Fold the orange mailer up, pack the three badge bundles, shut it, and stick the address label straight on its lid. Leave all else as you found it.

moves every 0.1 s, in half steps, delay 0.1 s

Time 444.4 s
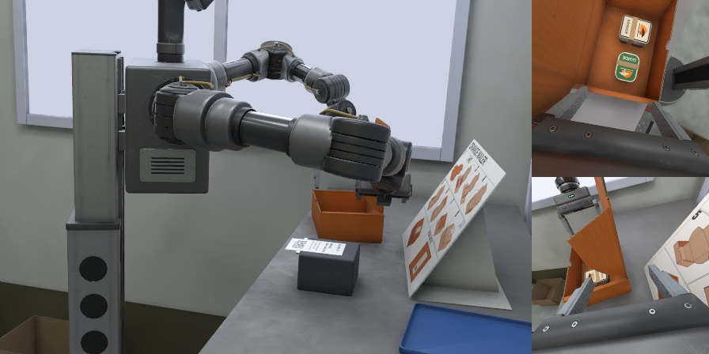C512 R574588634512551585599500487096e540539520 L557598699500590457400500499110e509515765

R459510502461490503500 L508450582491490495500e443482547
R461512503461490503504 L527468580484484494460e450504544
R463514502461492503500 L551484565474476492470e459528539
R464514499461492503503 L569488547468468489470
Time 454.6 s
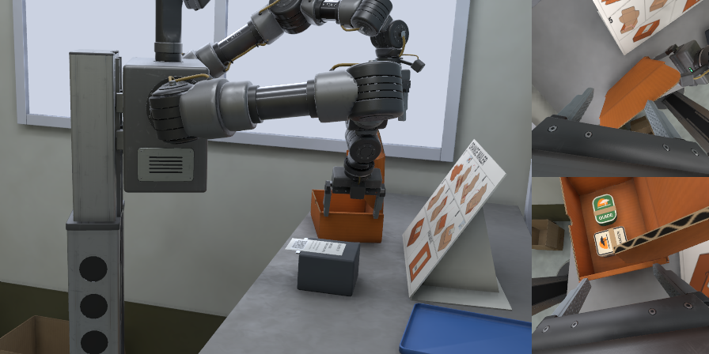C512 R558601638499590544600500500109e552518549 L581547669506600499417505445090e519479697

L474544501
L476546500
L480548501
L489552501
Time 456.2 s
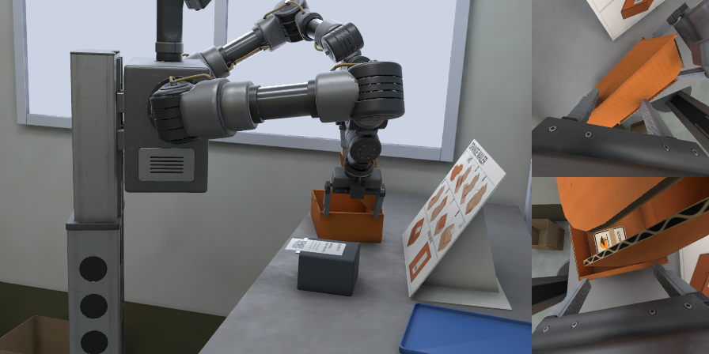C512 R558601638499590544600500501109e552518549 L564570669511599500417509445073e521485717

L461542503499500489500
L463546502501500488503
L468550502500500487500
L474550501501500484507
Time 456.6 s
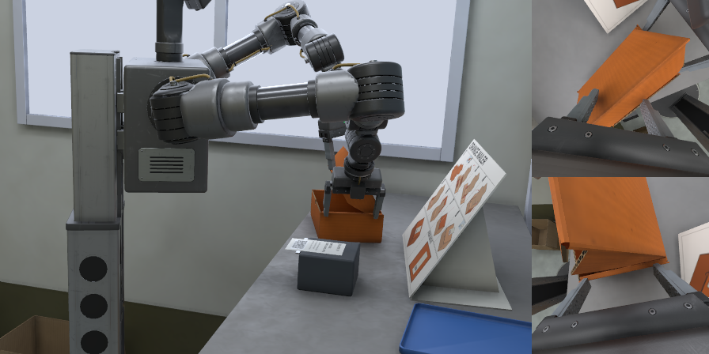C512 R558601638499590544600500501109e552518549 L556577669519598501418516446074e522487722

L478554504499500485500
L481556502499498485508
L486554502499498483500e516524488
L490552502499498483503
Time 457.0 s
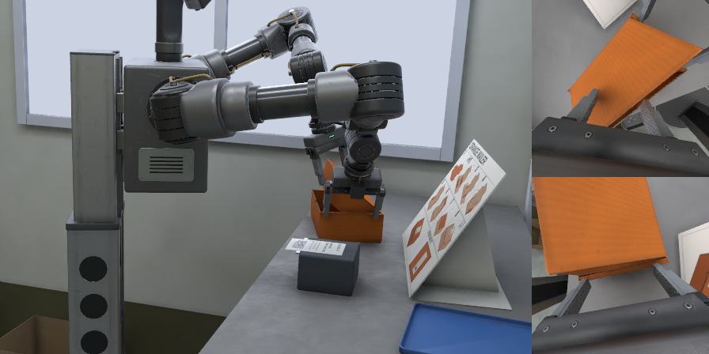C512 R558601638499590544600500501109e552518549 L550588669532595501420527446081e525492721

L491544500499500485500
L490536498499500489505
L487524491499500503500
L483512484498498519524
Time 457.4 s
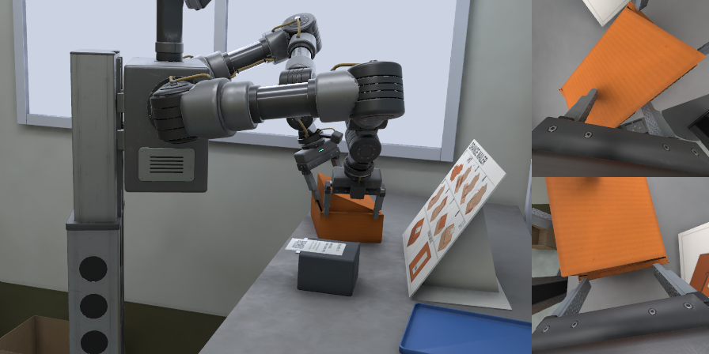C512 R558601638499590544600500501109e552518549 L547595669538592501422533446087e528496717

L482508480498498528500
L481512483498500528509
L483524488499500527500
L489532492499500525500
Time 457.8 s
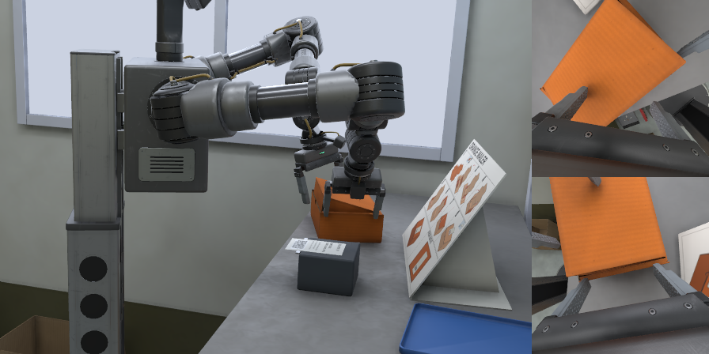C512 R558601638499590544600500501109e552518549 L544597666523597501418520446110e528497717

L496534495499500516500
L499530498
L500520500
hold
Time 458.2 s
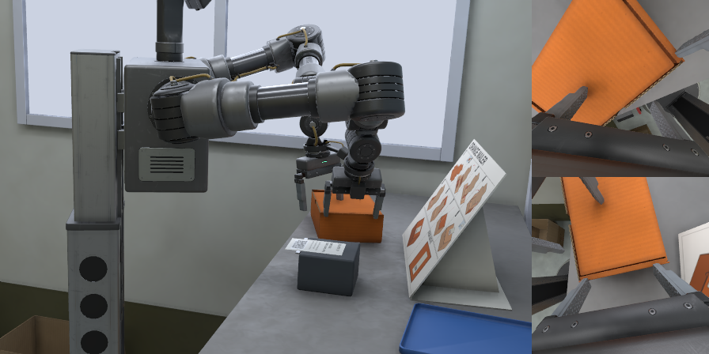C512 R558601638499590544600500501109e552518549 L543602665515599501417513445110e530503717

hold
hold
R500502500 L502466508e485470514
R498486496 L501428520e469442532
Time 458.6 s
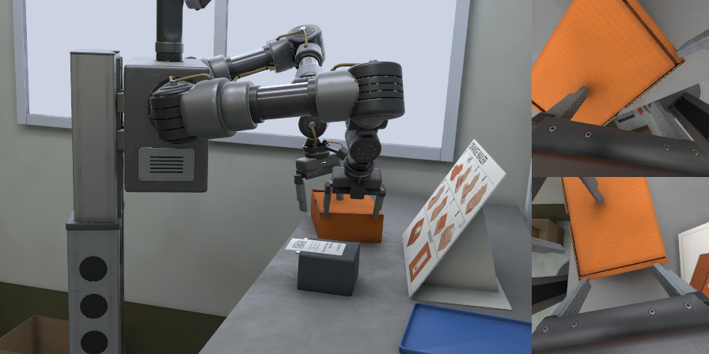C512 R558601638499590544600500501109e552518549 L543602665515599501417514446110e530503716

R495464489497498499500 L501410544e457432558
R491448480 L495424560e456448570
R490440469 L496456546e470470550
R489444463 L499484521
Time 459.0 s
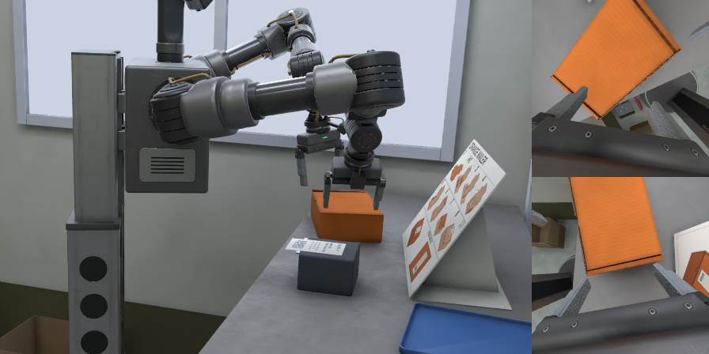C512 R556592634499591542600500502110e550511545 L542586675515599500417512445110e522490728

R496462473
hold
R499500498
hold
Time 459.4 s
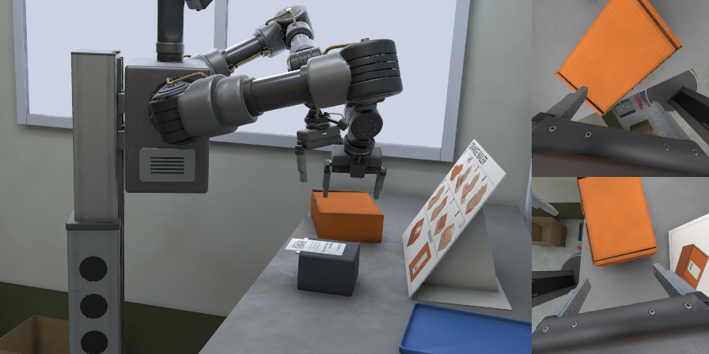C512 R556587630499590543600500502110e547508542 L543586675514599501417512445110e521490729

hold
hold
hold
R501502497 L499500498
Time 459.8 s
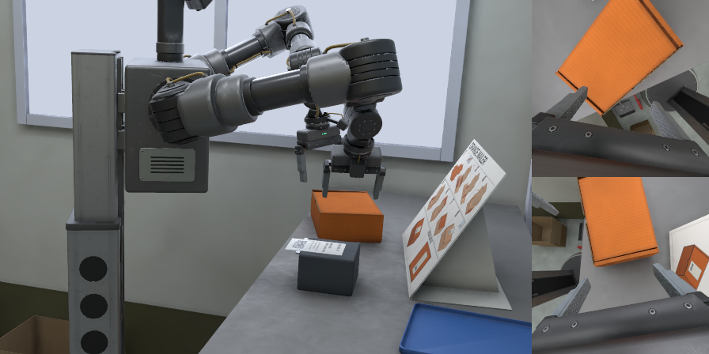C512 R555587630499591542600500502110e548508542 L543586675514599500417512445110e521490729

hold
R500500500
hold
hold
B496500496
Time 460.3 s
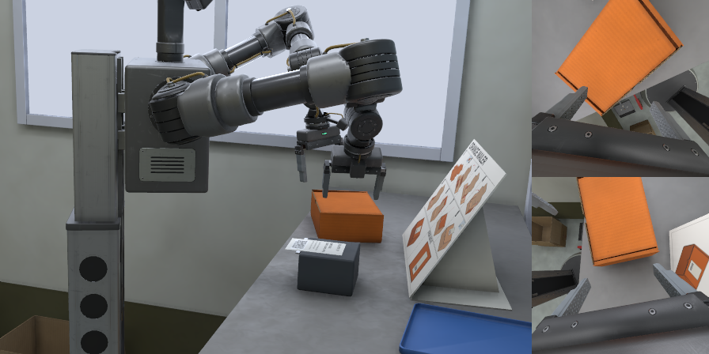C512 R556587630499591542600500502110e547508541 L543586675514599500417512445110e521490728

B485500484
B470501467
R490496494 L490494494 B456502452
L489494492 B446503442
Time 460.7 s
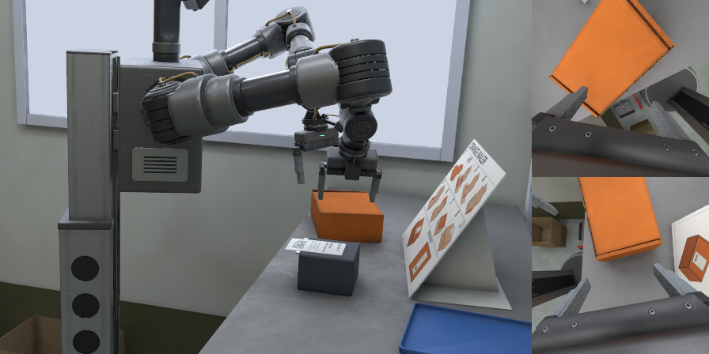C512 R551588625500591542600501498110e537508536 L540586670514599499415511449110e520490724

B442503439
B445503442
R504502505 L504502505 B452502450
B464501462
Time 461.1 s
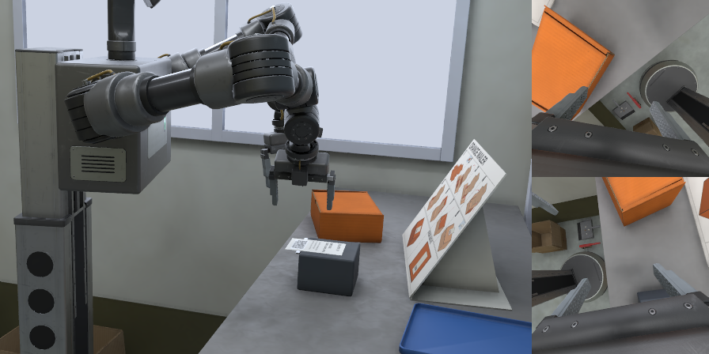C512 R522587602509590542598500480110e496508518 L519585649514599498407513465110e511490706

R505502502 L504502503 B480501479
hold
R508504503 L508504503
hold
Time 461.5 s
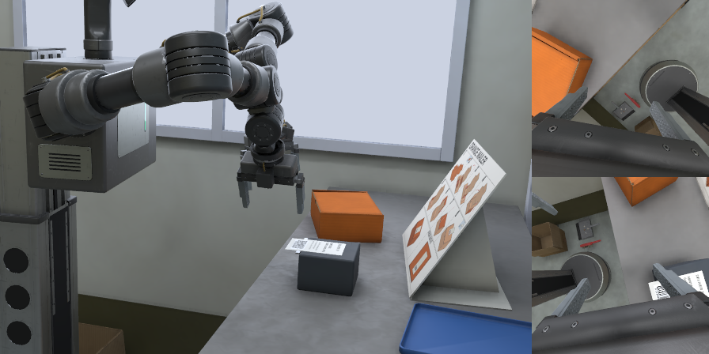C512 R510587595512590541596500473110e477509512 L510585641514599497405513472110e506490699

hold
hold
L495498498500500500500
hold
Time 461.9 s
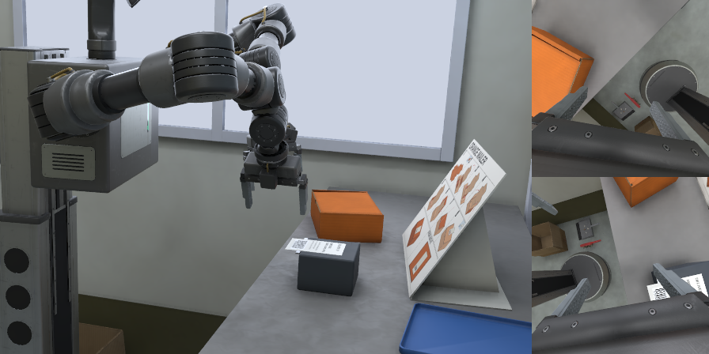C512 R511587596511591541596500473110e478509513 L511586642514599496405512471110e506490699

hold
R501500502
hold
R500498496500496496487
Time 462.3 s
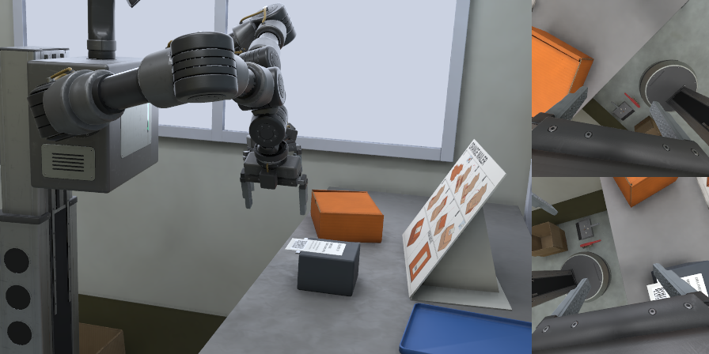C512 R511587596511591541596500473110e478509513 L511586642513599496405512471110e506490699

R505494473503478479500
R509488449506456462473
R508484434507444450500
R507484430506442448481
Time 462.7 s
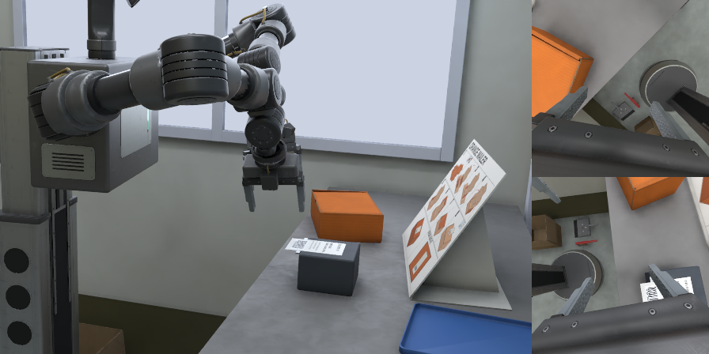C512 R512585589518587546598483493083e469512501 L511586642513599496405512471110e506490699

R508484432506442448500
R508484434506440448487e415534428
R508482437506440448500e417530438
R507482435507440446487e423528450
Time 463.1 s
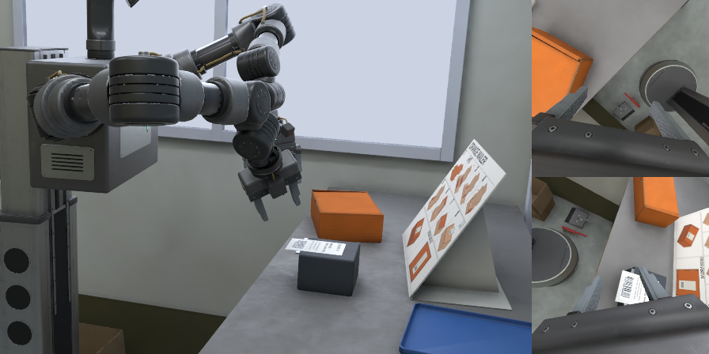C512 R513582576526576559581449529056e452519487 L511586642513599496405512471110e506490699

R505482436508440447500e435530460
R504482434506442448487
R505482436506442448500
R504484438507444450500
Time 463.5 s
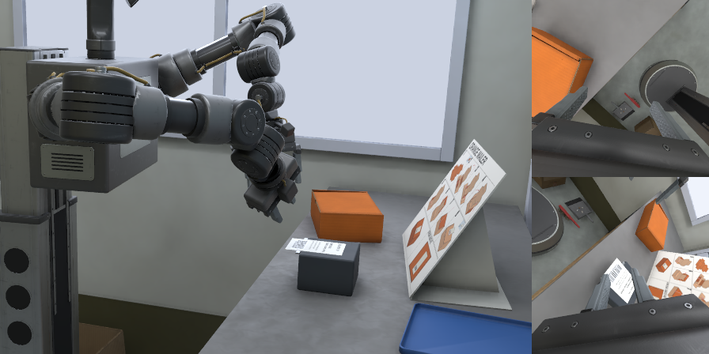C512 R514579564525565572547427550030e443523481 L511586642514599496405512471110e506490699

R502490462504464467500
R499496485
hold
R501500502500500500500
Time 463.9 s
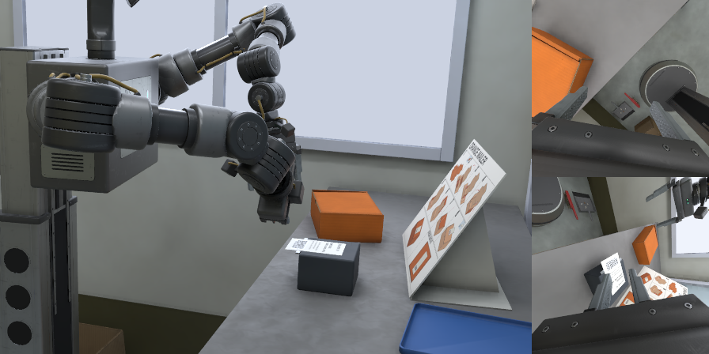C512 R515577555520557580514418555030e439525479 L511586642513599496405512471110e506490699

R501500502
hold
hold
hold
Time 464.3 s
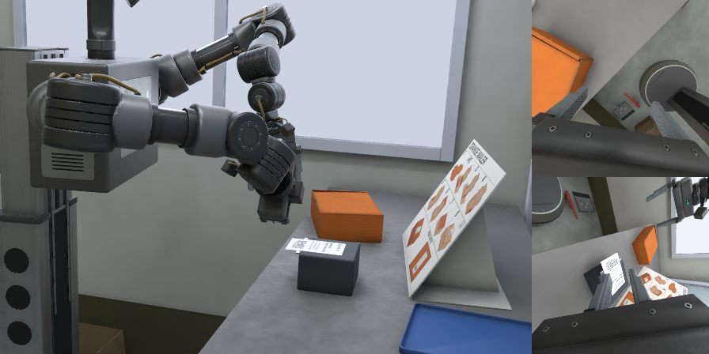C512 R515577555520557580514418555030e439525479 L511586642513599496405512471110e506490699

R499498503
hold
R501498502
hold
hold
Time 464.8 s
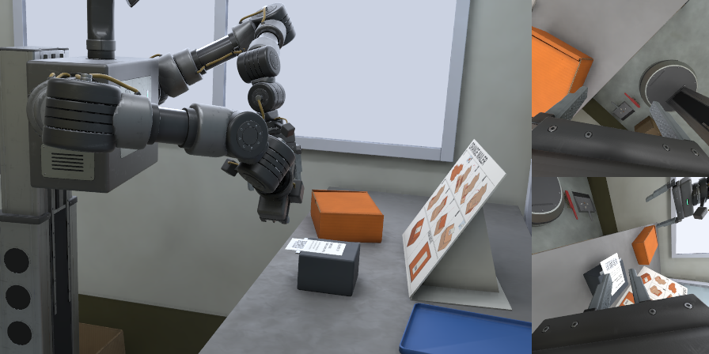C512 R515577556520557580514418555030e439525479 L511586642513599496405512471110e506490699

hold
R502522508514500496500
R505546515530500493500
R506562517539500493500
R508560516540500490500
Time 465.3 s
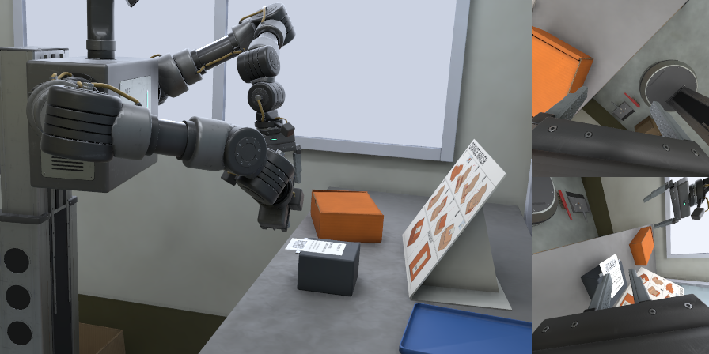C512 R516582558521546586511411545030e439533479 L511586642514599496405512471110e506490699

R508558516538500491500
R507556519538500491500
R507550528530500493500
R509538538522500494500
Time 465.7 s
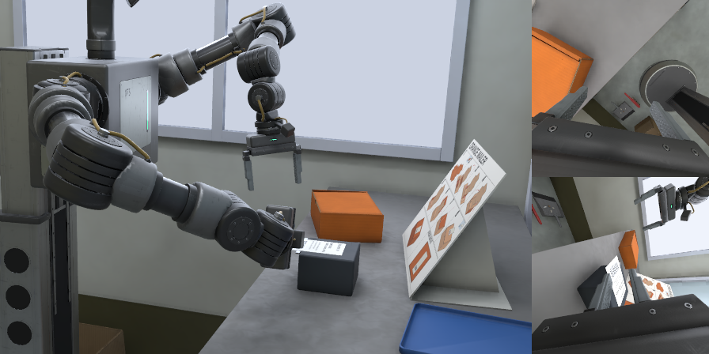C512 R517592561522524594506403523030e441545480 L511586642514599496405512471110e506490699

R510526544512502497500
R511516546e528518518
R506506531
R502502513500500500500
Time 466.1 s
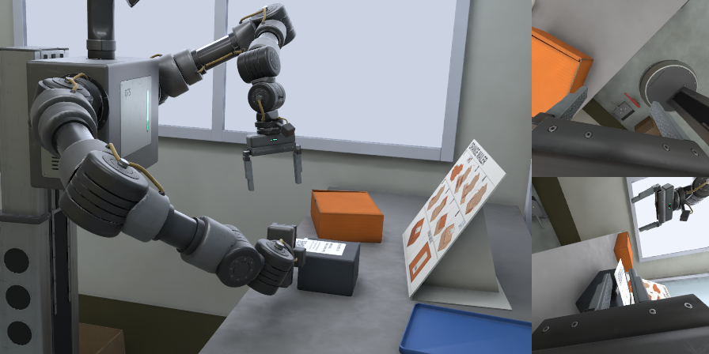C512 R519598570523514596503401513030e447553484 L511586642513599496405512471110e506490699

R500500500
R499500498500500500470
R500498500
hold
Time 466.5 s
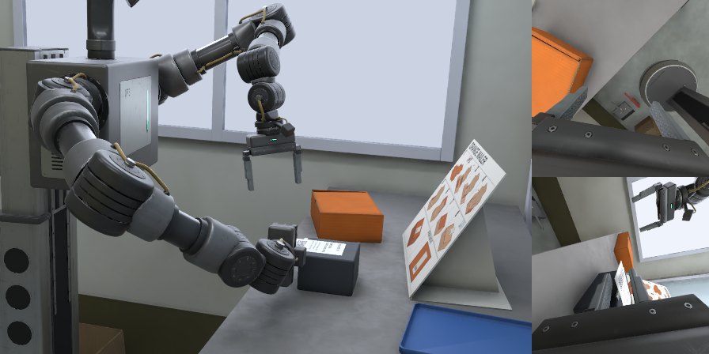C512 R519599570523514596503401513030e447553484 L511586642513599496405512471110e506490699

hold
R500500500
hold
hold
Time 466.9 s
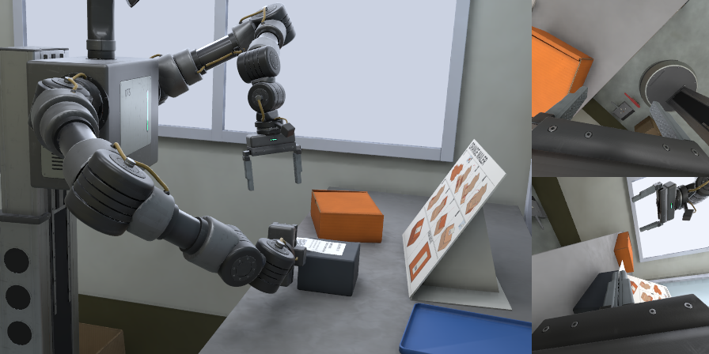C512 R519598571523514596504401513000e447553484 L511586642513599496405512471110e506490699

hold
R500482500 L530498521494504501487
R500464500 L563498543487510502474
R500452500 L581498559485512501500
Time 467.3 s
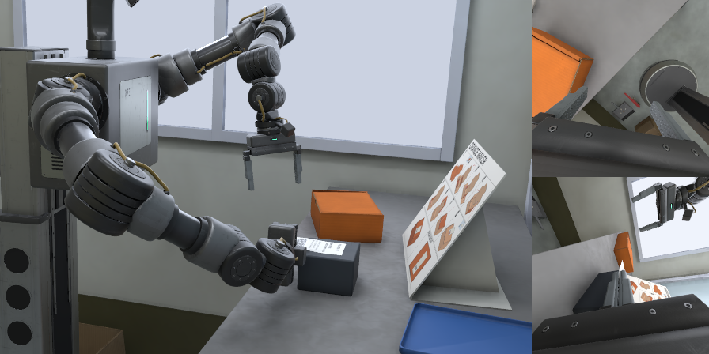C512 R519596570523513596503401513000e446551484 L515585644513599494404511473110e507492708

R500450504 L579498560485512501461
R500436500 L579496553485512501500
R500424504 L580496553485512501477e487524575
R510426535500496500500 L579496553485512501500e486522564
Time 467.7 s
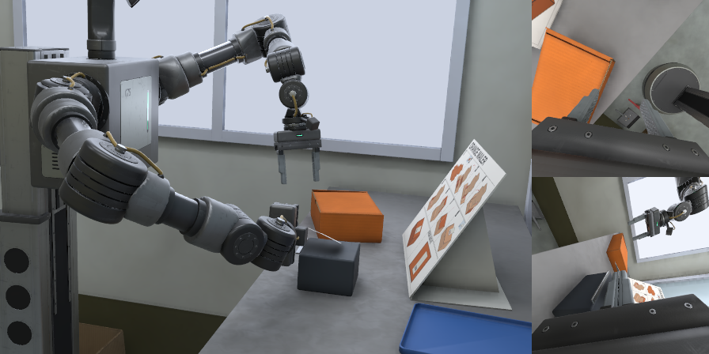C512 R519587571523514596504401514000e445548482 L529585654511598483402508480070e506497722

R521440572500492500500 L579496555485512501487e487520553
R530450596500492500500 L579498555485512501500
R532458600500492500500 L581498554485512501487
R529464599500492500500 L579496553485510501500
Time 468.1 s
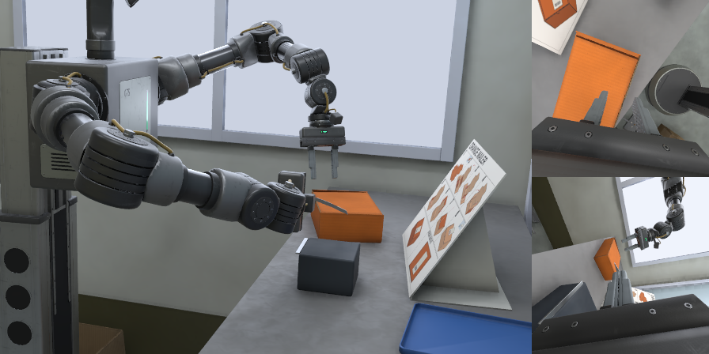C512 R524573585519514597503401514000e455543488 L547584666508595471401505488037e503502734

R528474602500492500500e578492556 L579496553485510501487
R531484603500492500500e579492564 L577496554485512501500
R533490606500492500500 L575496551487512500500
R533496606500492500500 L549498534491508500500
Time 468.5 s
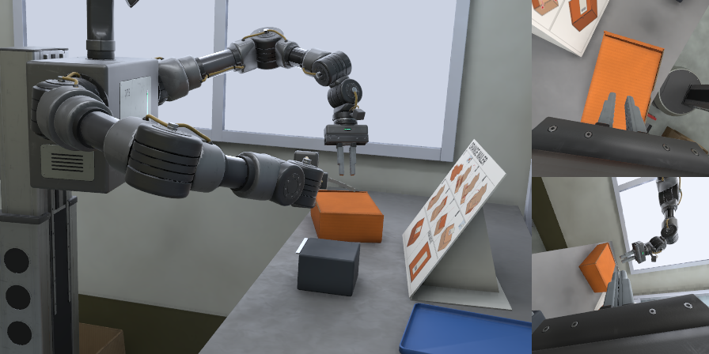C512 R530568605513514598502401514000e471542500 L563583677504592460400503496018e505507734

R531500603502492499500
R528506602502492499500
R528510602500492500500
R530518601500492500500
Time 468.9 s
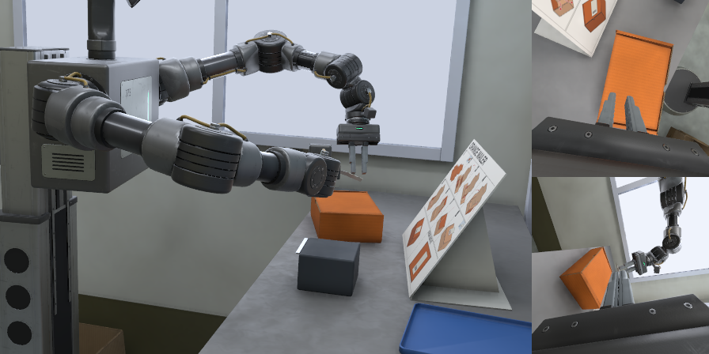C512 R536569627507513599501401513000e484545517 L567583680503591458400503499018e505507733

R531526598500494500500
R529538593500494500500
R527546589499494498500
R524554584499494498500
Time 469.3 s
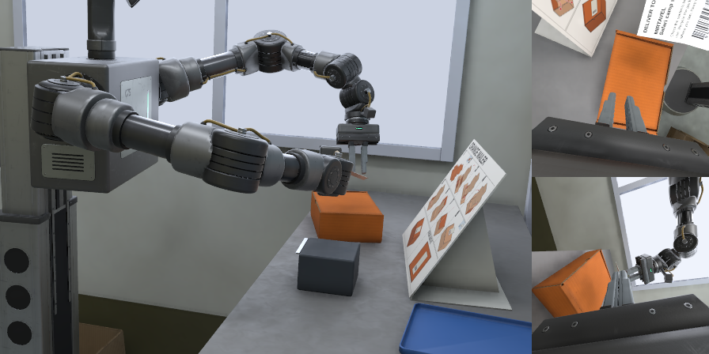C512 R542573644502513599501401513000e491549532 L567583680503591458400503498018e505507733

R524554577500494500500
R515534550
hold
R499500498 L499498498
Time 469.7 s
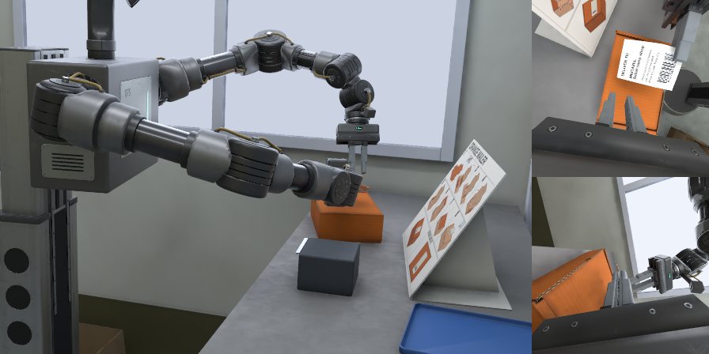C512 R546583660497513599500401513000e495555551 L567583680503591458400503498018e505507733

hold
R499500498
hold
hold
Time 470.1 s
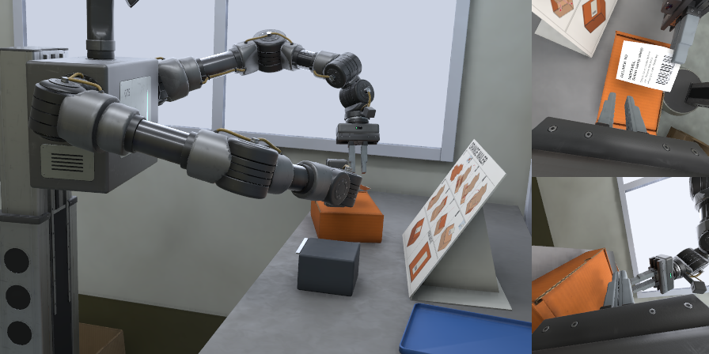C512 R546583659498513599500401513000e495556550 L567583680503591458400503498018e505507733

L499500503
L499500503
hold
hold
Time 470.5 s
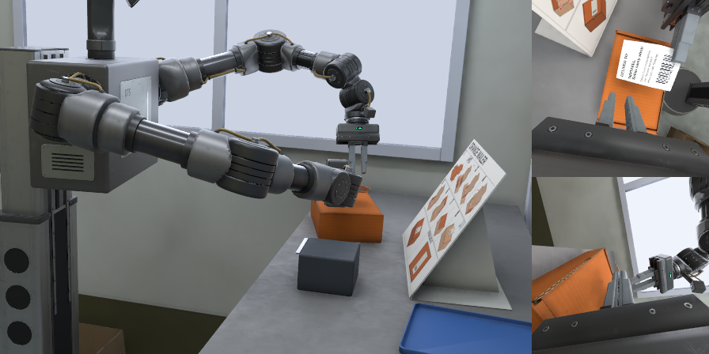C512 R546583659498513599500401513000e495556550 L567583680503591458400503498018e505507733

hold
hold
R501538506 L501510473
R502572510500502500500 L499520447
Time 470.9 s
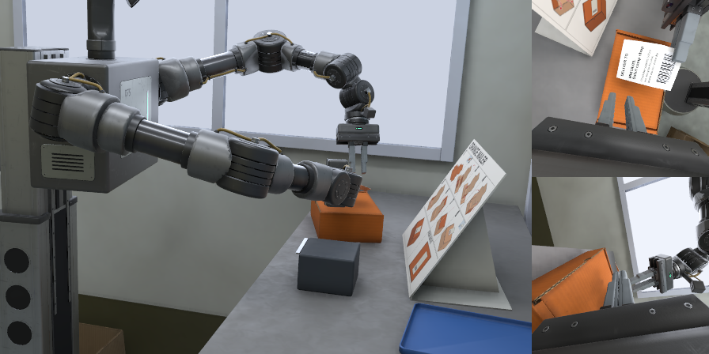C512 R546583659498513599500401513000e495556550 L567583680503591458400503498018e505507733

R501570511 L500528431
R503536501 L502528435
R500516500 L500528434
R497512499 L498530441
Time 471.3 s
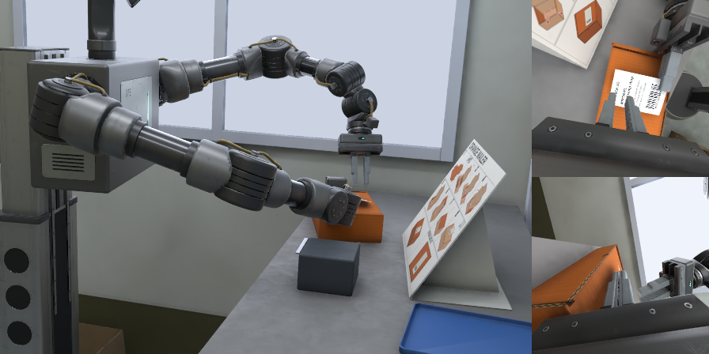C512 R547595661499513599500401513000e494563555 L568590666503591458400503498018e510512725

R498506501 L499538456e513518472
L501544475
L500538491
L499524498
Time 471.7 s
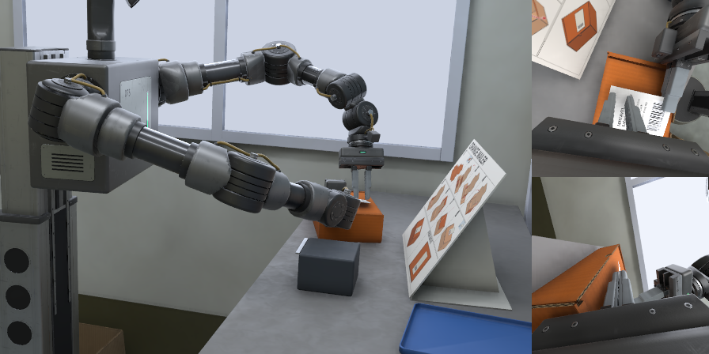C512 R547596661499513599500401513000e494563555 L568598659503591458400502499018e512516721

L500516500
L500514500
L500514500
hold
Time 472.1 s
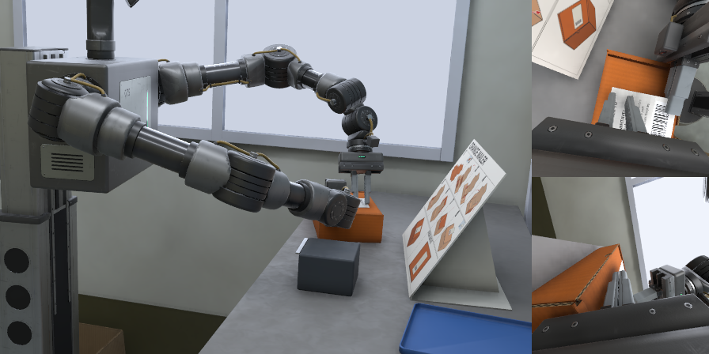C512 R547596661499514599500401514000e494563555 L568599659503590457400503499018e512517721

hold
R502500499500500500500
hold
hold
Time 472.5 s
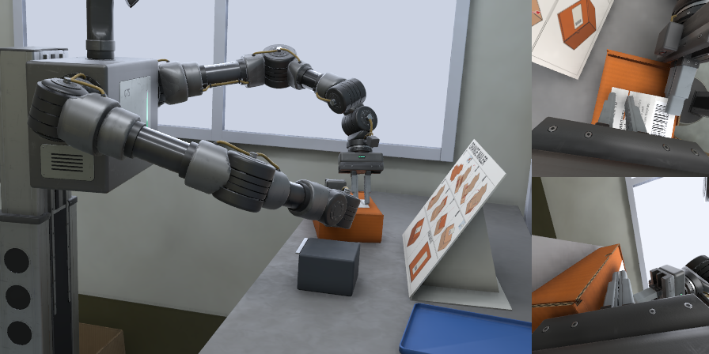C512 R547596661499514599500401514000e494563555 L568599659504590457400503499018e512517721

hold
R502502499500500500510
hold
hold
hold
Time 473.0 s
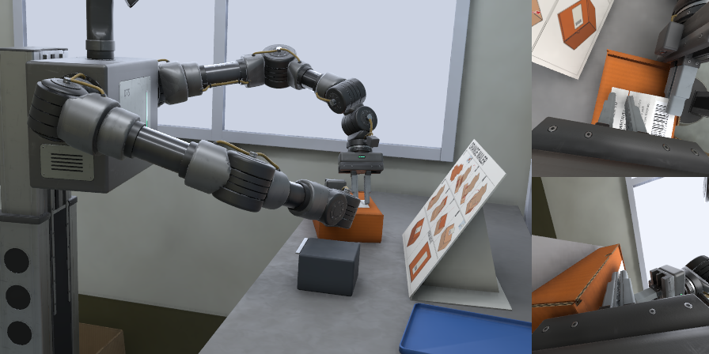C512 R547596661499514599500401514010e494563555 L568599659504590457400503498018e512517721

hold
R501496479
R500492453500498500512
R502482430498500501500
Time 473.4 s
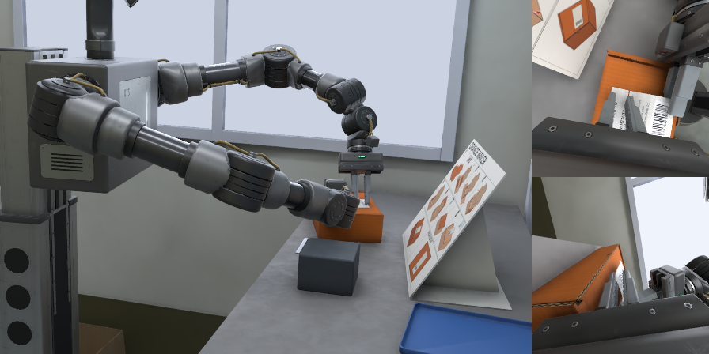C512 R547595658499514599500401514016e494562552 L568599659504590457400503498018e512517721

R501470424494500501524
R504454425489500501500 L496502502
R504442425484498499534 L490486502
R503436428480498501500 L477480507
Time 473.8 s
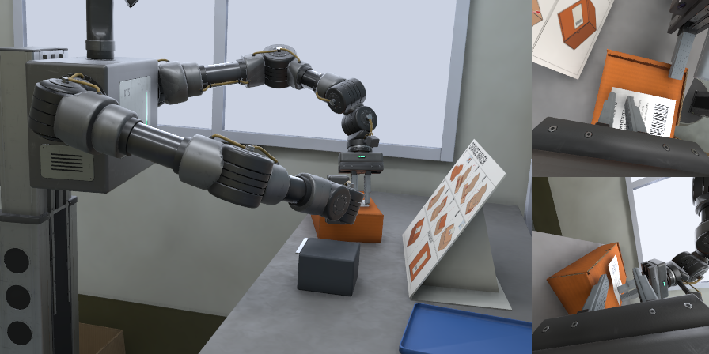C512 R547588643499519598500402519053e493553537 L567599660503591458400503498018e512517722

R499432428479498499500 L459482513
R497450446485500501500 L454498515
R497476475 L461510512
R501498497498498501500 L478520506
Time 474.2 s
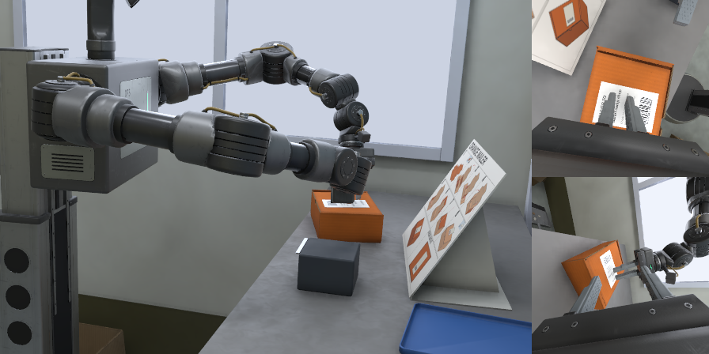C512 R547577631499530595499405530070e491541529 L561596661504591458400503498018e510515728

L493520503
L498516501
L498514501
L498516501
